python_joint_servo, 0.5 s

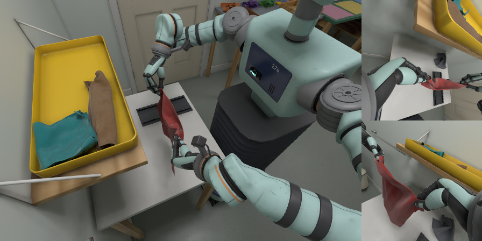R joints 55 46 -19 128 94 -106 93, 461 -90 278, -3 41 -91, 96 26 8, 0, tips 13 34 105, 18 41 105, 4 39 106. L joints 80 80 -67 114 135 -47 98, 473 108 285, -27 -93 -25, -71 2 71, 0, tips 13 -44 103, 22 -40 105, 5 -44 107. Torso joints 227. Base. Camera 583 335 709, -26 -53 -80, -91 41 3
right.servo_j([0.961, 0.810, -0.340, 2.227, 1.641, -1.845, 1.625])
right.gripper.move(0.000)
right.move_thumb(0.013, 0.034, 0.105)
right.move_index(0.018, 0.041, 0.105)
right.move_middle(0.004, 0.039, 0.106)
left.servo_j([1.394, 1.398, -1.171, 1.990, 2.365, -0.814, 1.707])
left.gripper.move(0.000)
left.move_thumb(0.013, -0.044, 0.103)
left.move_index(0.022, -0.040, 0.105)
left.move_middle(0.005, -0.044, 0.107)
torso.move(0.227)
base.move(0.000, 0.000, 0.000)

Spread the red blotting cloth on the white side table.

right.servo_j([0.963, 0.811, -0.341, 2.228, 1.643, -1.846, 1.628])
right.move_thumb(0.015, 0.054, 0.096)
right.move_index(0.016, 0.028, 0.099)
right.move_middle(0.004, 0.032, 0.101)
left.move_thumb(0.015, -0.061, 0.095)
left.move_index(0.016, -0.030, 0.100)
left.move_middle(0.004, -0.034, 0.102)
